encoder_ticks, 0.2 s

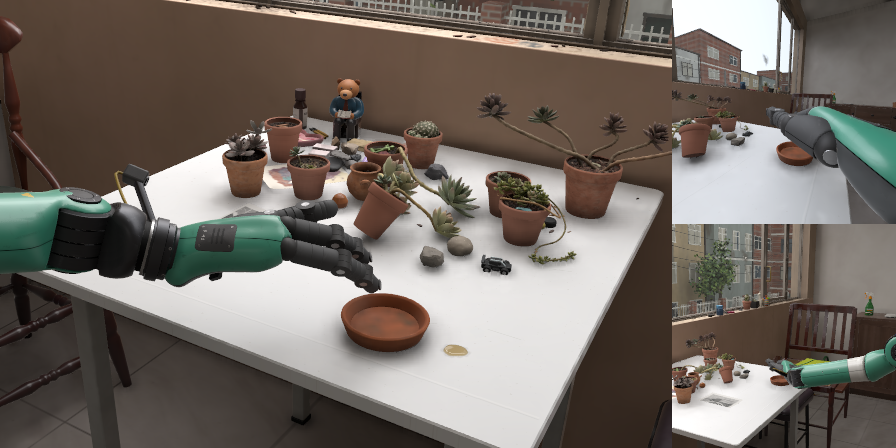R joints 8 8 64 -84 -42 130, 691 -222 37, 64 -28 -72, 14 -88 46, 5, tips 89 108 107, 40 130 150, 8 138 158. Camera 53 -624 471, 78 45 -43, 51 -86 2
2134,2135,2781,1095,1573,3532,5,89,108,107,40,130,150,8,138,158

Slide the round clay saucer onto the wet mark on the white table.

2142,2143,2760,1079,1579,3551,5,88,108,107,40,130,150,8,138,158
